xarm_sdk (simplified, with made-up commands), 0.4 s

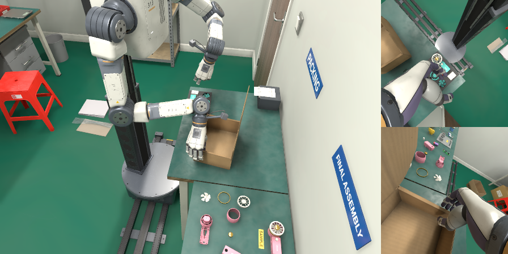R 405 -205 69, 13 9 -99, 3 -100 -8, 28, tips 15 25 124, 21 68 125, 4 68 125, -13 68 122, -27 71 109. L 245 200 182, -29 66 -69, 11 74 66, 48, tips 15 -15 124, 24 -78 126, 6 -78 125, -10 -40 66, -22 -39 59. Base. Camera 594 -854 965, -24 64 -73, 93 36 1
right.set_servo_cartesian([404.7, -204.7, 69.0, -175.2, -7.7, 1.3])
right.set_gripper_position(249)
right.move_thumb(14.7, 25.0, 124.1)
right.move_index(20.9, 68.0, 125.3)
right.move_middle(3.9, 68.1, 125.1)
right.move_ring(-12.7, 68.3, 121.6)
right.move_little(-27.1, 70.7, 108.9)
left.set_servo_cartesian([245.1, 199.7, 182.4, 136.1, -16.9, -173.0])
left.set_gripper_position(421)
left.move_thumb(15.2, -15.2, 124.2)
left.move_index(23.7, -77.9, 125.7)
left.move_middle(6.0, -77.5, 125.4)
left.move_ring(-9.8, -40.0, 65.9)
left.move_little(-21.7, -39.4, 59.3)
base.move(0.0, 0.0, 0.0)

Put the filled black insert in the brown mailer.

right.set_servo_cartesian([404.8, -204.6, 89.0, -175.2, -7.7, 1.3])
right.set_gripper_position(250)
right.move_thumb(14.7, 24.6, 124.0)
right.move_middle(4.0, 68.9, 125.3)
right.move_ring(-12.7, 67.8, 121.0)
right.move_little(-27.0, 71.1, 108.8)
left.set_gripper_position(422)
left.move_thumb(15.4, -15.3, 124.2)
left.move_index(23.7, -77.8, 125.6)
left.move_middle(6.0, -77.6, 125.4)
left.move_ring(-9.8, -39.9, 65.9)
left.move_little(-21.2, -39.5, 58.5)
